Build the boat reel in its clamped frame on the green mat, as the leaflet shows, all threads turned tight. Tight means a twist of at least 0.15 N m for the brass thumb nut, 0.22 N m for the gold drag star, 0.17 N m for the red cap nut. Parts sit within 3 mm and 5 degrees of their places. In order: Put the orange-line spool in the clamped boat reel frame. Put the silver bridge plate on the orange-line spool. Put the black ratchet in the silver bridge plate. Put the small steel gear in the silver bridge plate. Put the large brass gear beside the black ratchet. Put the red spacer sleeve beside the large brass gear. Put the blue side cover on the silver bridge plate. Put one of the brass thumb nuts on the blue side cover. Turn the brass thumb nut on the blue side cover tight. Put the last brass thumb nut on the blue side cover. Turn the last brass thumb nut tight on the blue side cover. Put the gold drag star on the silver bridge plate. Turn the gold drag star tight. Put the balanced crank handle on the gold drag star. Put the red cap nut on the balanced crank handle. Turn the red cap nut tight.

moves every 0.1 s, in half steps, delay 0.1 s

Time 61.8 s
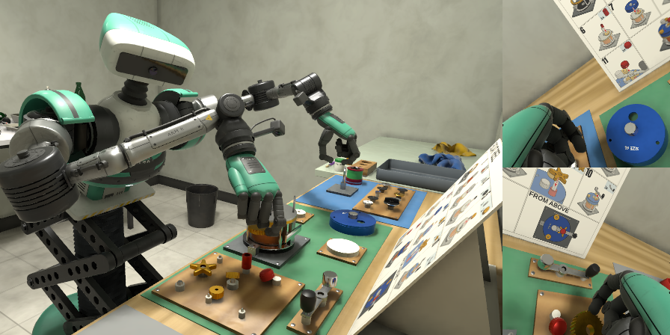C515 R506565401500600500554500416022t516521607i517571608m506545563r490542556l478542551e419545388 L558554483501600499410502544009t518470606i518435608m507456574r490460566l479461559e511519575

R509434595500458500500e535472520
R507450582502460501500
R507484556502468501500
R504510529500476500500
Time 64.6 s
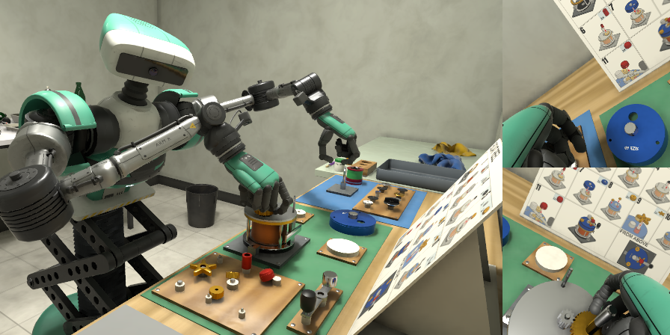C515 R510569426513598518584499446022t517521607i517572608m506545563r490542556l478542551e415554388 L558554483501600499410502544009t518470606i518435608m507456574r490460566l479461559e511519575

Rt499498500i500502500
Rt499497500i500502500
Rt499496501i499505500m500500502r500499501l500499501
Rt500497500m500499505r500497503l501497503
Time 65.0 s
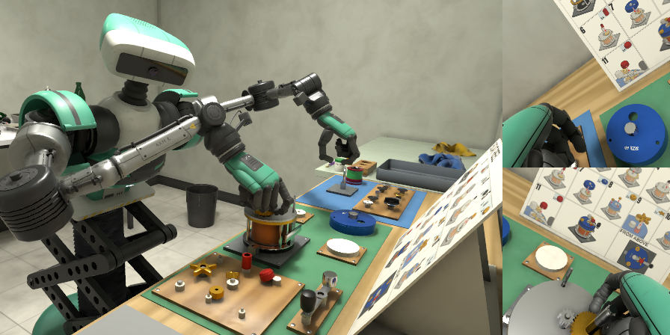C515 R510570426513598518584499446026t516518607i517574608m506545563r490542556l478542551e415554388 L558554483501600499410502544009t518470606i518435608m507456574r490460566l479461559e511519575

Rm500500506r500498506l500499504
Rm500500506l501498504
Rm500500506l500499505
Rm500499505r500500502
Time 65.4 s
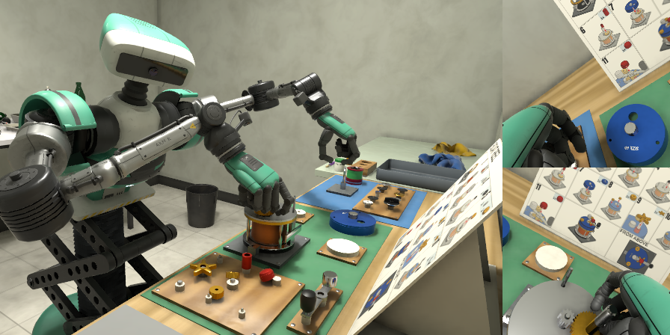C515 R510570426513598518584499446030t516516607i516578608m506544570r490540562l478540555e415554388 L558554483501600499410502544009t518470606i518435608m507456574r490460566l479461559e511519575

Rr500500502l500500504
Rr500500502l501500502
Rr500500502
R497496501r500500502
R497482501r500500502
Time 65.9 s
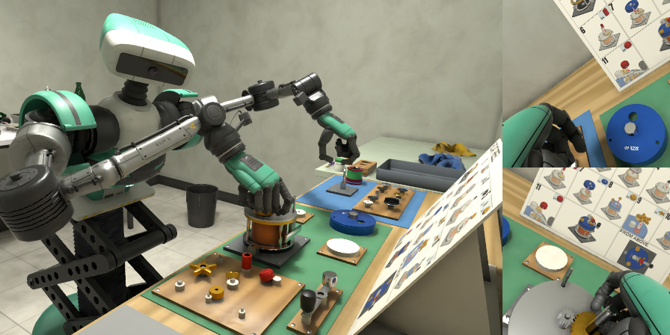C515 R510569426513598518584499446030t516516607i516578608m506543574r490540564l479539559e415554388 L558554483501600499410502544009t518470606i518435608m507456574r490460566l479461559e511519575

R500464500
R500442500
R500428500
R500436500
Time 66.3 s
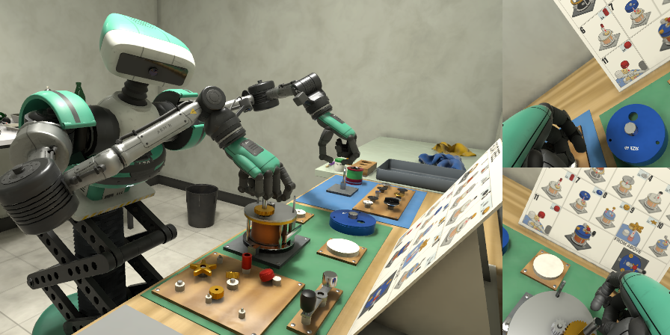C515 R510560426513598518584499446030t516516607i516578608m506543574r490540566l479539559e417551388 L558554483501600499410502544009t518470606i518435608m507456574r490460566l479461559e511519575

R499454502
R499476502
hold
hold
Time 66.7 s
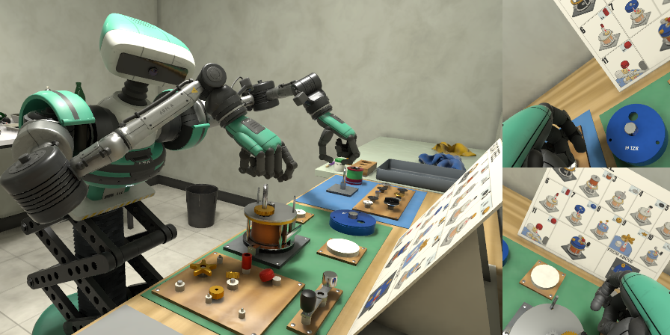C515 R510552427513598518584499446030t516516607i516578608m506543574r490540566l479539559e421546389 L558554483501600499410502544009t518470606i518435608m507456574r490460566l479461559e511519575

hold
Rt500499501i500501502m500500501
Rt501496508i500507510m500501512
Rt503487515i502517516m499511532
Rt499478515i505524514m499539547
Rt500477509i506517507m500559538
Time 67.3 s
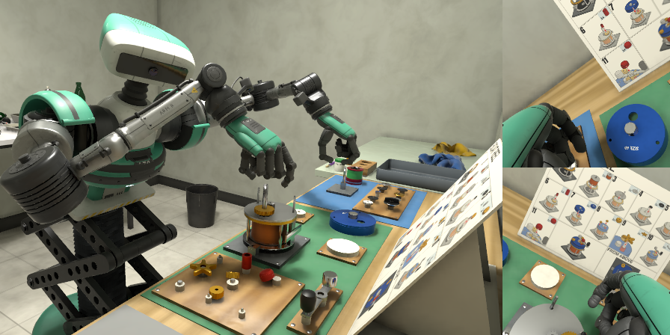C515 R510552427513598518584499446046t518508618i516591622m505547596r490540566l479539559e421546389 L558554483501600499410502544009t518470606i518435608m507456574r490460566l479461559e511519575

Rt499485502i506506501m501546519
Rt499494499i504502499m501527502
Rt498497499m501512499
Ri501503499
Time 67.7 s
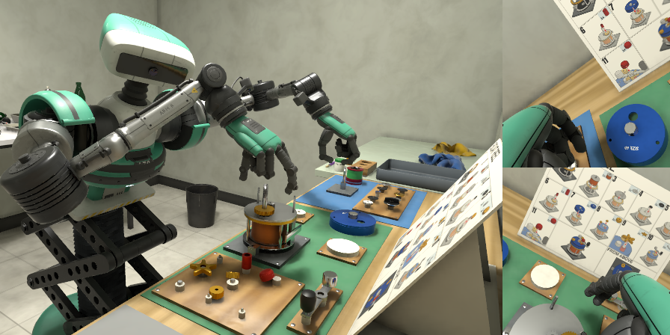C515 R510552427513598518584499446096t516489623i523604625m506601625r490540566l479539559e421546389 L558554483501600499410502544009t518470606i518435608m507456574r490460566l479461559e511519575

R499500497t499508501i500493501m500494500
R498502495499500502500t500515501i500486501m500487500
R495502490t500516501i500485501m500487500e491494496
R495504485497500501500t500513500i500487500m500488500
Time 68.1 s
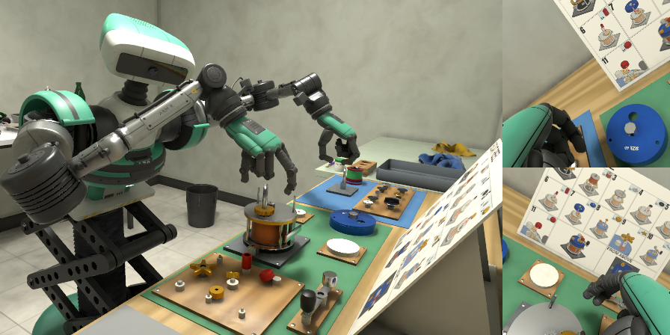C515 R509552426512598518584500446082t515499624i524595625m506596625r490540566l479539559e420546389 L558554483501600499410502544009t518470606i518435608m507456574r490460566l479461559e511519575

R493506480495500502500t500513500i500487500m500488500
R492512476494500504500t500514500i500488500m500488500
R492514469494500504500t500513500i500488500m500488500
R489520466493500506500t500511500i500488500m500488500
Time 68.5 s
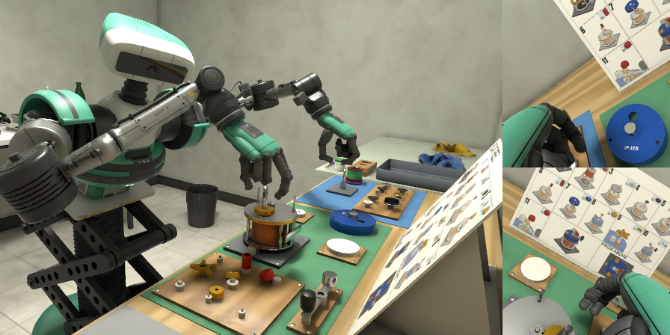C515 R508554421510598515584500446051t515515624i524579625m506582625r490540566l479539559e418546388 L558554483501600499410502544009t518470606i518435608m507456574r490460566l479461559e511519575

R488524465491500507500t500509500i500495500m500489500
R486526463489500506500t500502500i500495500m500496500
R486528463489500506500t500502500i500497500m500496500
R488530463491500507500i500498500m500499500
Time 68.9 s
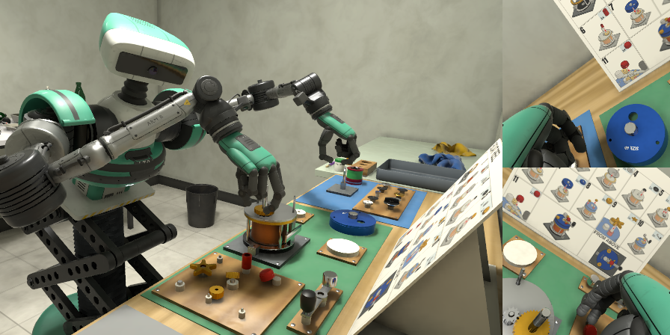C515 R505560412505600508584500446033t515523624i524571625m506571625r490540566l479539559e413547386 L558554483501600499410502544009t518470606i518435608m507456574r490460566l479461559e511519575

R490530464492500505500t500499500m500500501
R489528468494500504500t500501500i500499500m501500500
R489528472497500503500t500505499i500497499m500498499r500500499l500500499
R492524476497500503500t500502500i500499500m500498500r500501500l500500501
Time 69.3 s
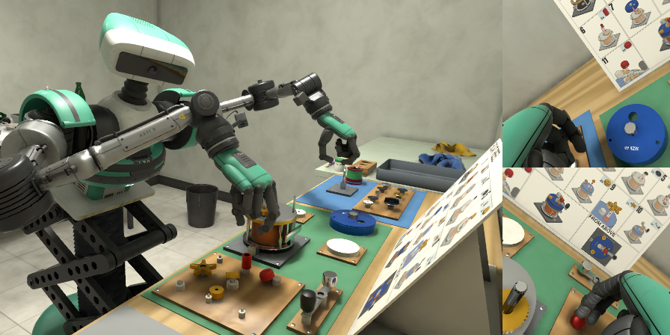C515 R502567405501600503584501446031t515524624i524569625m507570625r490540566l479539559e409549385 L558554483501600499410502544009t518470606i518435608m507456574r490460566l479461559e511519575

R494522483t500503500i500499500m500498500r500500499l500500499
R495522490497500501500t500498501i500501501m500501501r500500501l500500501
R498520495t500499500m500501500
R498514499t500499500m500501500
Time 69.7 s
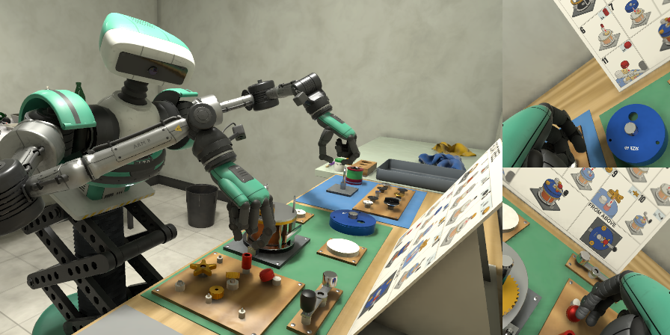C515 R501572401499600501584501446028t515526624i524568626m506568625r490540566l479539559e406551384 L558554483501600499410502544009t518470606i518435608m507456574r490460566l479461559e511519575

R499510502e494498498
Rm500499500
R500500500
hold
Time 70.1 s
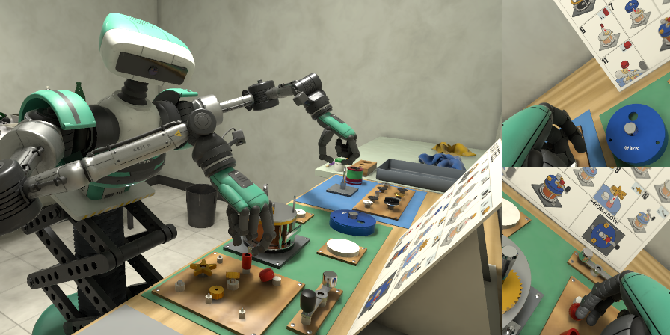C515 R501574401499600501584501446028t515525624i524568626m506568625r490540566l479539560e405551384 L558554483501600499410502544009t518470606i518435608m507456574r490460566l479461559e511519575

hold
R498514499
R499526497
R498530499
R498524499
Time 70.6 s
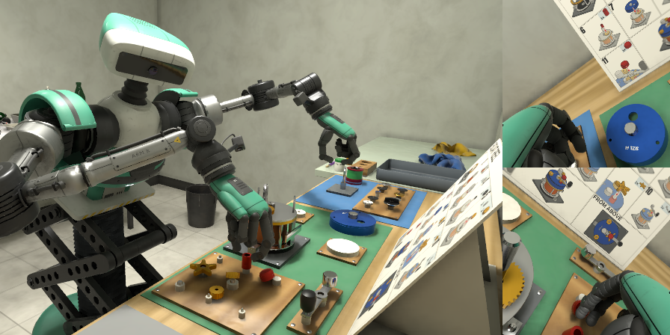C515 R501578401499600501584501446028t515525624i524568626m506568625r490540566l479539560e404552384 L558554483501600499410502544009t518470606i518435608m507456574r490460566l479461559e511519575

R499514502
R499504502
hold
Rt500502500i500496500m500497500
Rt500505500i500494500m500495500
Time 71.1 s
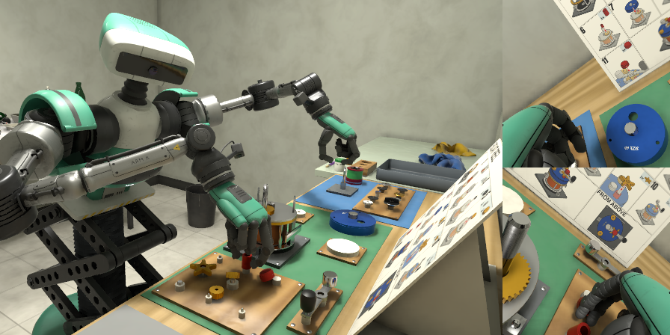C515 R501580401499600501584501446028t515525624i524568626m506568625r490540566l479539560e403553384 L558554483501600499410502544009t518470606i518435608m507456574r490460566l479461559e511519575

Ri500493500m500495500
Rt500504500i500493499m500495500
Rt500504500i500493499m500495500
Ri500494500m500495500
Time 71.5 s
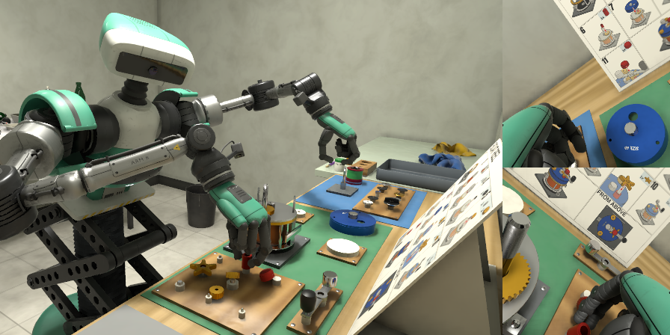C515 R501580401499600501584501446017t515530624i524561626m506563625r490540566l479539560e403553384 L558554483501600499410502544009t518470606i518435608m507456574r490460566l479461559e511519575

Rt500499500i499500500m500495500
Ri500501500m500495500
Rt500506499i499496499m500498499r500500499l500500499
Rt501512497i499494498m500498498r500500497l501500497
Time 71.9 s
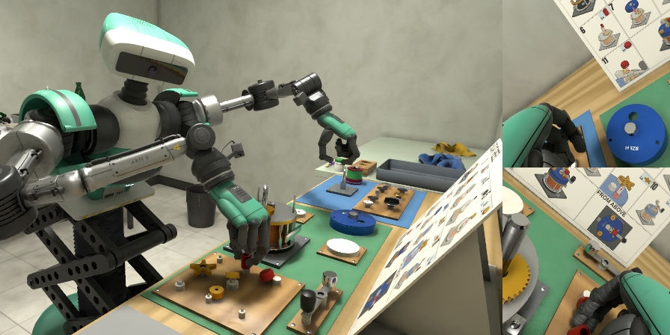C515 R501580401499600501584501446014t515529625i523559626m506558626r490540566l479539560e403553384 L558554483501600499410502544009t518470606i518435608m507456574r490460566l479461559e511519575

Rt500509498i499495499m500499499
Rt501509497i499495498m500497498r500500497
Rt501509497i499494498m499496498r500500497l501500497
R500494500t501510498r500500497
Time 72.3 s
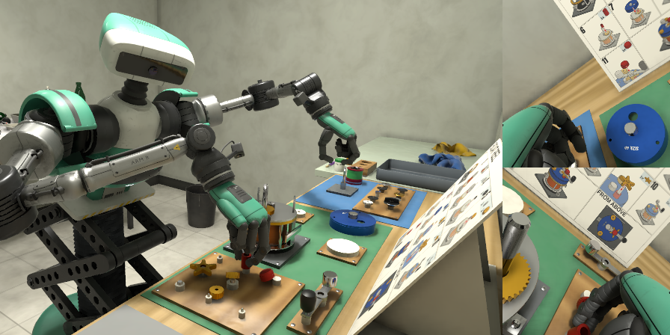C515 R501580401499600501584501446012t515532624i524558626m507559626r490540563l479539557e403553384 L558554483501600499410502544009t518470606i518435608m507456574r490460566l479461559e511519575

R500486500t501510498r500500497
R500480500r500500497l500500498
R498480499l500500498
R498478499r500501497l500500498
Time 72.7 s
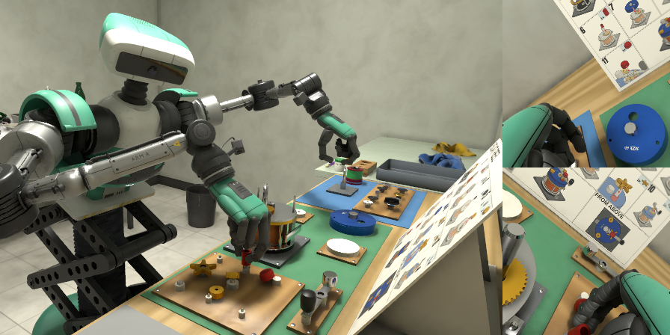C515 R501578401499600501584501446011t515532624i524558626m506558625r490540560l479539554e404553384 L558554483501600499410502544009t518470606i518435608m507456574r490460566l479461559e511519575

R500476500
R500484500
Rr499501499l500501499
hold
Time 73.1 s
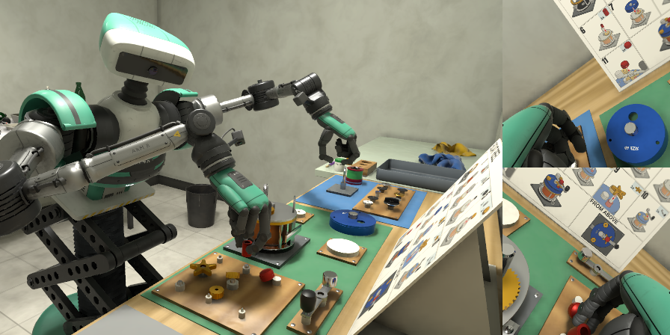C515 R501574401499600501584501446011t515532624i524558626m506558625r491541557l479539552e404551384 L558554483501600499410502544009t518470606i518435608m507456574r490460566l479461559e511519575

hold
R499498502r500501499l500501499 Lt500501501i500499502m500500501
Lt500507509i499491511m499499510
Lt501520517i501476518m498486535
Lt501533516i502465514m499464547
R500500500 Lt500532509i506470505m501443539
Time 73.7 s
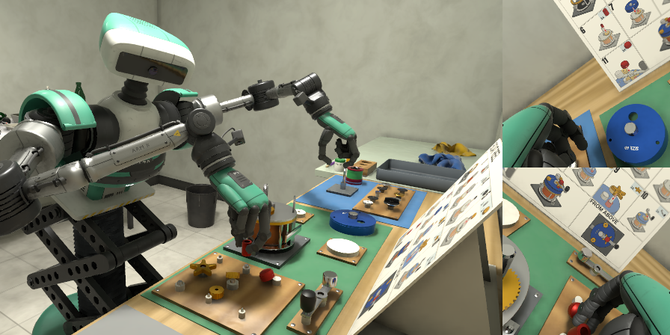C515 R501574401499600501584501446011t515532624i524558626m506558625r490542556l478541551e405551384 L558554483501600499410502544022t518477615i517425619m506456587r490460566l479461559e511519575

Lt498523501i506486500m501455518
Lt497511498i504494498m501473502
Lm500487499
Lt498502499i501498499
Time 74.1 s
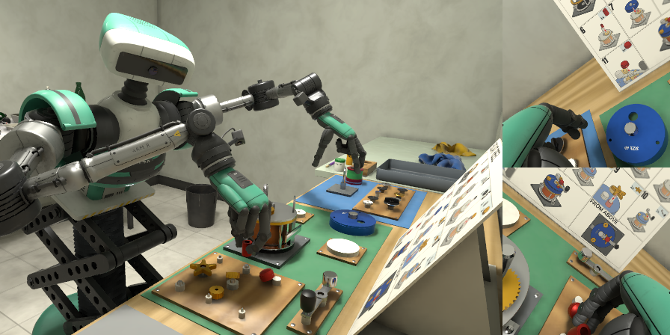C515 R501574401499600501584501446011t515532624i524558626m506558625r490542556l478541551e405551384 L558554483501600499410502544096t517510624i523396625m506401625r490460566l479461559e511519575

hold
hold
hold
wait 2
R499478502 Lt500491501i500508501m500504500
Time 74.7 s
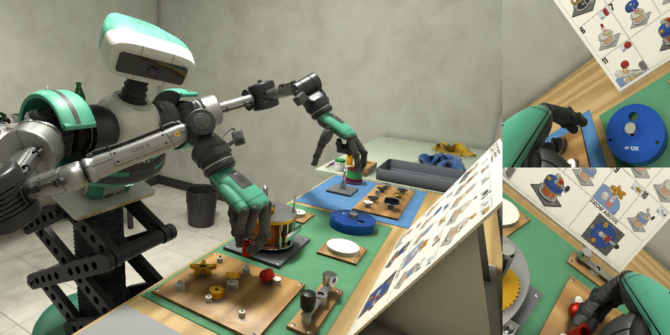C515 R501574401499600501584501446011t515532624i524558626m506558625r490542556l478541551e405551384 L558554483501600499410502544096t515512623i524394624m506393625r490460566l479461559e511519575

R500454504 Lt500486501i500514501m500510500
R504424512e525468501 Lt500484501i500516501m500513500
R508406524e538458506 Lt500486500i500513500m500513500
R515408551e556458515 Lt500486500i500513500m500513500
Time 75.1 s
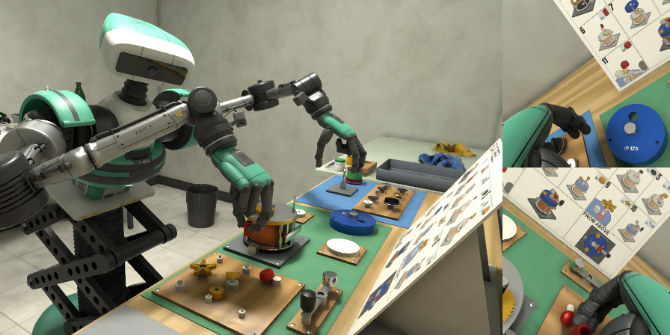C515 R501562403500600501584501446011t515532624i524558626m506558625r490542556l478541551e408548384 L558554483501600499410502544075t515497624i524409625m506404625r490460566l479461559e511519575

R525420576 Lt500486500i500513500m500512500
R529438588500500500500 Lt500486500i500513500m500512500
R527454585i499493498r500501499l500501500 Lt500490500i500510500m500512500
R519482563 Lt500498500i500505500m500512500
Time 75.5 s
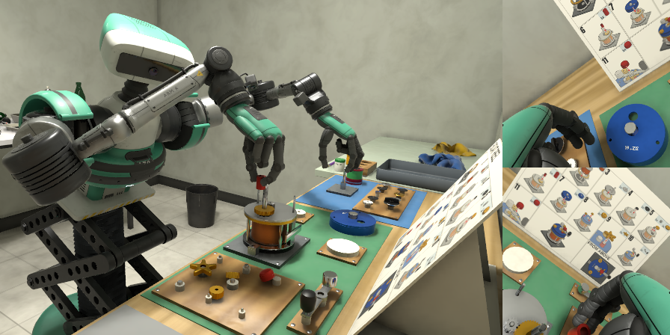C515 R507546419500600501584501446011t515532624i524558626m506558625r490542556l478541551e422539389 L558554483501600499410502544044t515481624i524425625m506419625r490460566l479461559e511519575

R510502536501500498500 Lt500499500i500503500m500505500
R503508514 Lt500498500m500504500
Lt500495499i499503499m500501499
Lt500499500i500501500m500502500
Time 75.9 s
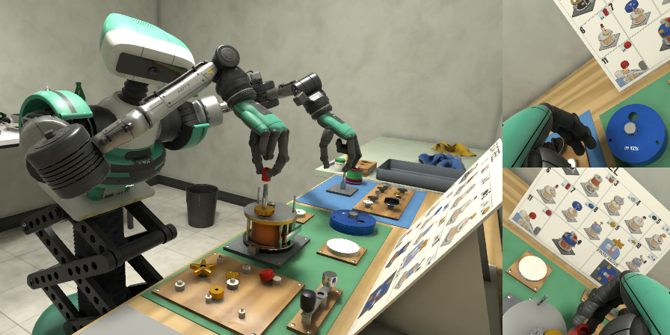C515 R509546426500600501584500446011t515532624i524557626m506558625r490543556l478542551e429538393 L558554483501600499410502544034t515478624i524429625m506428625r490460566l479461559e512519575

Lt500496500i500502500m500502500
R500500500 Lt500501501i500499501m501501501
R499504502 Lt501493499i500503500m500503499r500500499l500500499
R499508502501500498500 Lt500502500i500499500m501500500r500500501l500501500
R498508499 Lm500499500l500500501
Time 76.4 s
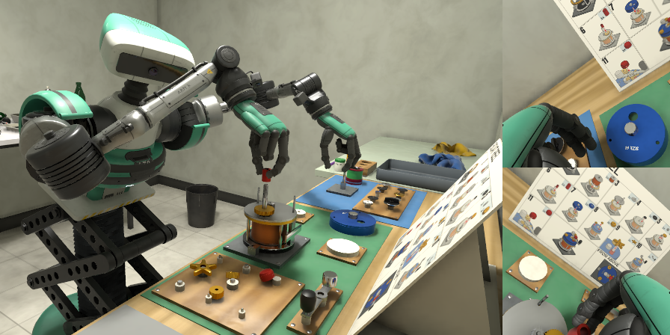C515 R509546426500600501584500446011t515532624i524557626m506558625r490543556l478542551e429538393 L558554483501600499410502544030t515475624i524431625m506430625r490460566l479461559e511519575

R500508496 Lr500500501l500500501
R501508498
R500508500
Rt502510497i498493497m501497499
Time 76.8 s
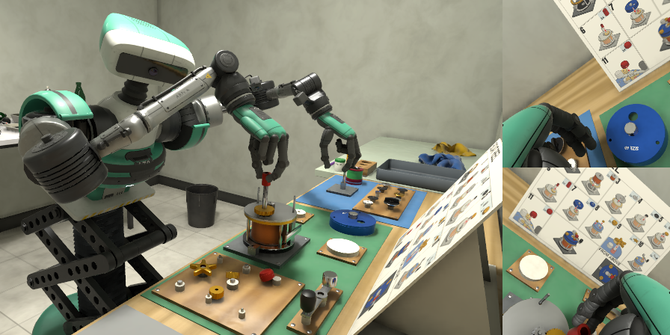C515 R509548426501600502584500446011t515532624i524557626m506558625r490543556l478542551e428539392 L558554483501600499410502544032t515477624i524430625m506429625r490460566l479461560e511519575

hold
hold
R500516500
R500532500
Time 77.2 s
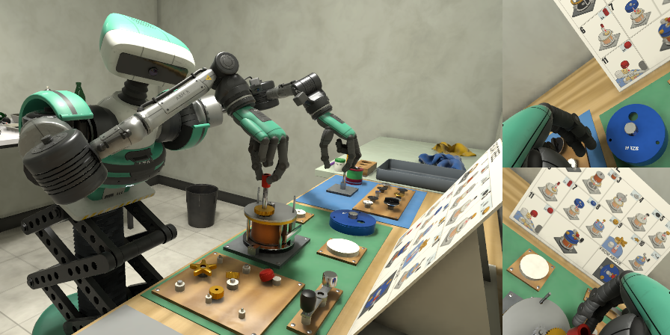C515 R509549426501600502584500446011t515532624i524557625m507558625r490543556l478542551e428540392 L558554483501600499410502544032t515477624i524430625m506429625r490460566l478461560e511519575

R500540500e488516493
R498542499e486514492
R497536501
R499526502t502508498i499495498m500498499
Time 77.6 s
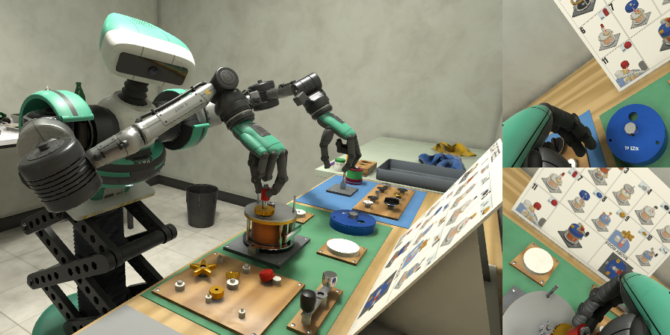C515 R509557426501600501584500446011t515532624i524557625m507558625r490543556l478542551e425543391 L558554483501600499410502544032t515477624i524430625m506429625r490460566l478461560e511519575

R500512500t501502500i500498500m500499500
Rt500499500i500501500m500501500
Rt500498500
Rt500498500i499502500m500502500
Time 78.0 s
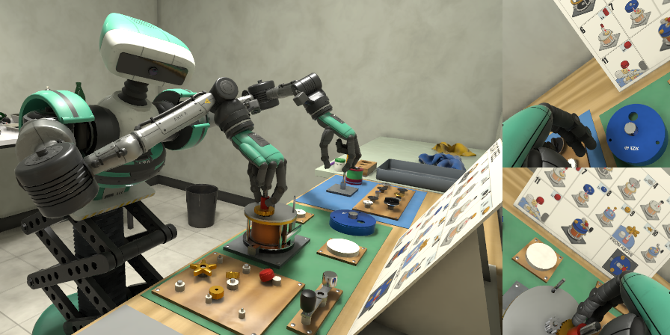C515 R509560426501600501584500446013t515531625i524558626m507559626r490543556l478542551e425545391 L558554483501600499410502544032t515477624i524430625m506429625r490460566l478461560e511519575

Rt500498500i500502500m500503500
Rt500496500i500507500m500506500r500499502l500499501
hold
Rt500499500r500499505l501498505
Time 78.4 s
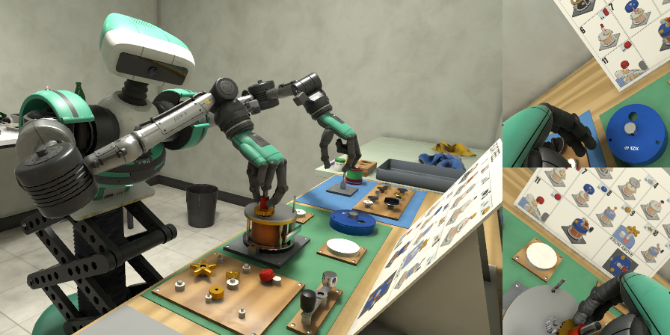C515 R509561426501600501584500446019t515529625i524561626m507562626r490543556l478542551e425545391 L558554483501600499410502544032t515477624i524430625m506429625r490460566l478461560e511519575

Rr500499504l501499503
Rr500499507l501499506
hold
Rm499500500r500499504l500499504
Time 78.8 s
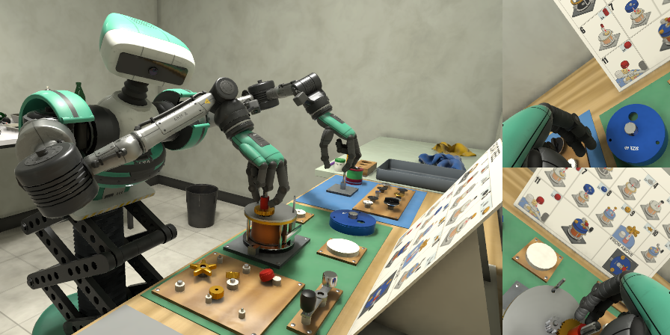C515 R509561426501600501584500446024t515527625i524566626m507566626r490541561l479540555e425545391 L558554483501600499410502544032t515477624i524430625m506429625r490460566l478461560e511519575

Rr500500502l500500502
Rl500500501
R500496500 L501500498500498500500
R500480500 L505504487500488500500
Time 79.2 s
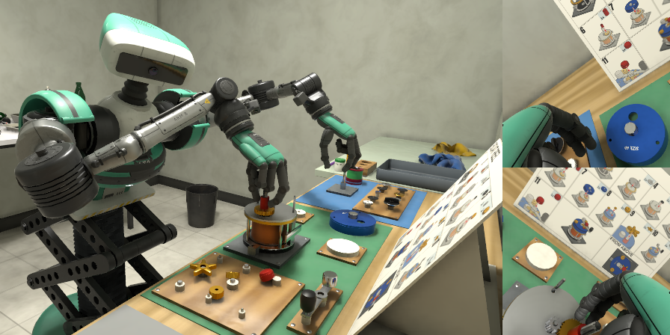C515 R509561426501600501584500446024t515527625i524566626m506566626r490540566l479539559e425545391 L558554483501600499410502544032t515477624i524430625m506429625r490460566l478461560e511519575

R499462497t500498500i500502500m500502500 L511510476500472500500
R491452484500496500500t500495500i500505500m500505500 L517520466500454500500
R484456464500490500500 L521528457500442500500e516478414
R471486431500482500500 L522530455500434500500
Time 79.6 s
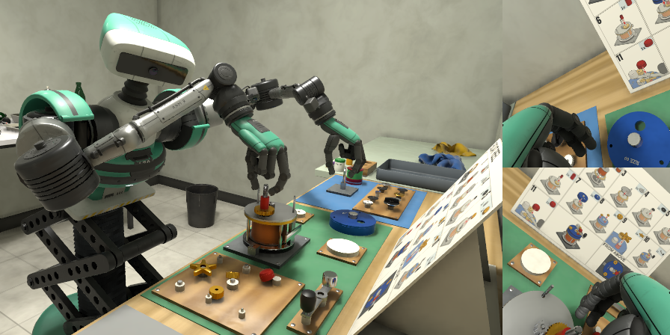C515 R508553423501600501586500448030t515525625i524569626m506569626r490540566l479539559e425542391 L561557477500600499402501520032t515477624i524430625m506429625r490460566l478461560e514517567

R460522408499474502500 L521530457501434498500
R455546399499468502500 L520540454501442498500
R457554400500466500500e393526472 L519546456498452499500
R457558405500468500500e398518481 L513544471498472499500
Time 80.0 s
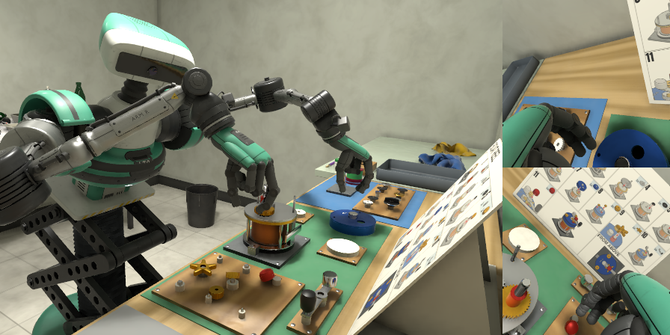C515 R500558404500600501594500467034t515523625i524571626m506571626r490540566l479539559e408546384 L566565467500600499403500474032t515477624i524430625m506429625r490460566l478461560e516516545

R458560409500472500500 L507536488500488500500e499512474
R463560417500480500500 L503520499
R469558430500486500500
R480552458
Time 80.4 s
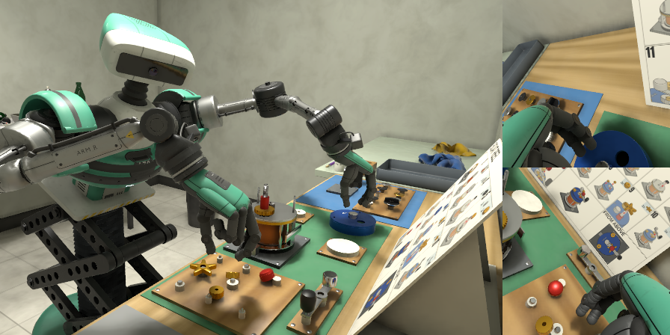C515 R491571385500600502599500485034t515523625i524571626m506571626r490540566l479539559e389549382 L568572465500600499407500465032t515477624i524430625m506429625r490460566l478461560e516519537

R492540482497496501500
R498522495
R500506500500500500500
hold
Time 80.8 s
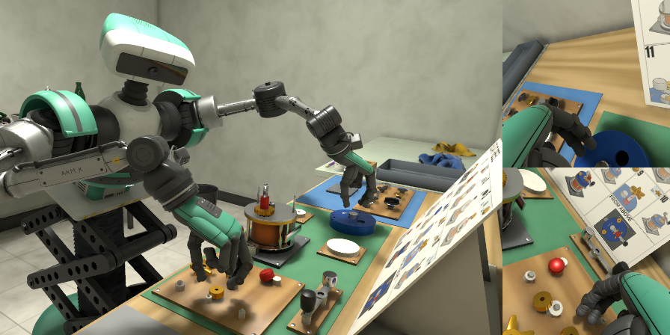C515 R489578381500600501599500488034t515523625i524571626m506571626r490540566l479539559e384551382 L568572465500600499406500465032t515477624i524430625m506429625r490460566l478461560e516519537

hold
L497514501500502500500
L497530503
L497534503
L499526502
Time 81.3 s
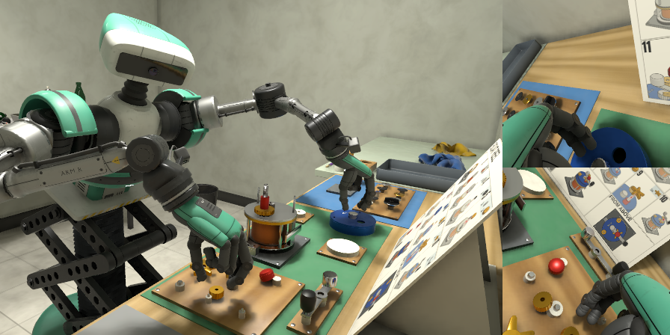C515 R489578381500600501599500487034t515523625i524571626m506571626r490540566l479539559e384551382 L567575465500600499406500466032t515477624i524430625m506429625r490460566l478461560e517520537

L500514500
hold
hold
Lt500497500i500502500m500502500
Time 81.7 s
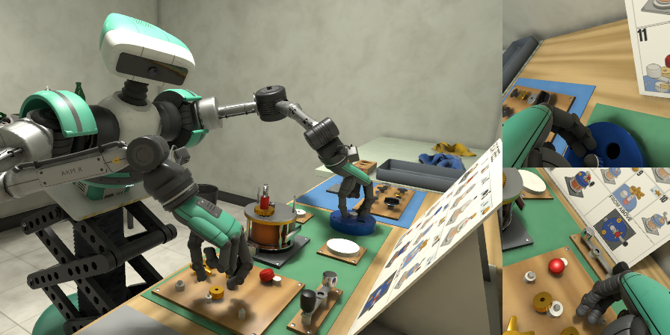C515 R489578381500600501599500487034t515523625i524571626m506571626r490540566l479539559e384551382 L567579465500600499406500466032t515477624i524430625m506429625r490460566l478461560e517522537

Lt500495500i500504500m500505500
Li500504500
Lt500496500i500504500m500505500
Lt500497500i500504500m500505500
Lt500497500i500504500m500505500
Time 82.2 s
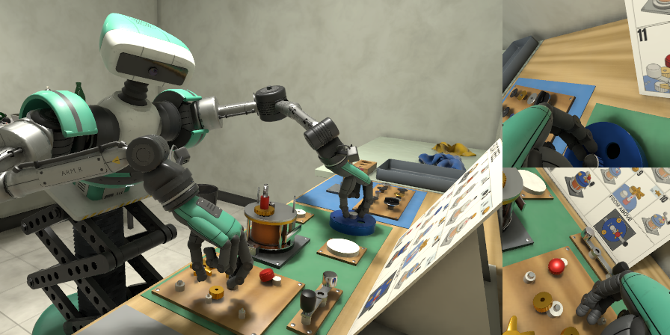C515 R489578381500600501599500487034t515523625i524571626m506571626r490540566l479539559e384551382 L567579465500600499406500466022t515472624i524435625m506435625r490460566l478461560e517522537

Lt500497500i500504500m500505500
Lt500496500i500505500m500499500
Lt500501500i500501500m500501500
Lt500492498i499504499m500505498r500500498l500500499
Lt501486495i498507497m499509496r500500497l501500497
Lt501485495
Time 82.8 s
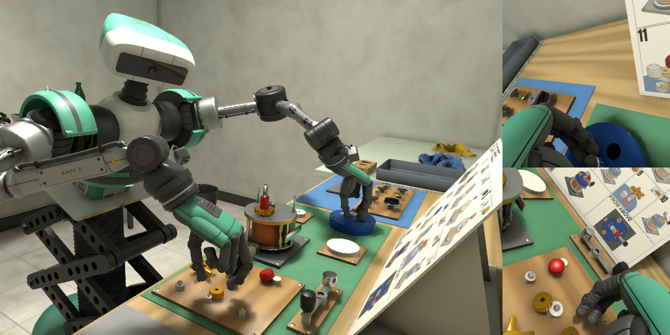C515 R489578381500600501599500487034t515523625i524571626m506571626r490540566l479539559e384551382 L567579465500600499406500466016t515469624i524438626m506438625r490460565l478461559e517522537

Lt501485496i499508498m500508497r500500497l501499497
Li499508498r500500497l501500497
hold
L500492500r500500497l500500498
